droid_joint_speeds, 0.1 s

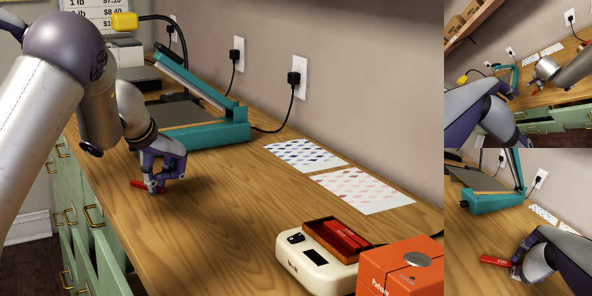R joints -5 36 106 -89 29 111, 644 -223 17, 7 16 -98, 87 -50 -2, 0, tips 17 36 138, 23 61 139, 6 37 99, -11 31 89. L joints -48 22 87 -31 54 33, 467 -35 276, -1 -1 -100, -91 41 1, 106, tips 17 12 136, 28 -115 137, 6 -116 138, -18 -116 134. Camera -282 -661 492, 89 29 -36, 30 -95 -1

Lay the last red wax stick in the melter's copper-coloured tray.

[0.00, 0.00, 0.00, 0.00, 0.00, 0.00, 1.00, 0.010, 0.082, -0.025, -0.001, -0.086, -0.026, 0.000, -0.016, -0.037, 0.000, -0.010, -0.030, 0.00, 0.00, 0.00, 0.00, 0.00, 0.00, 0.00, 0.000, 0.000, 0.000, 0.000, 0.000, 0.000, 0.000, 0.000, 0.000, 0.000, 0.000, 0.000]
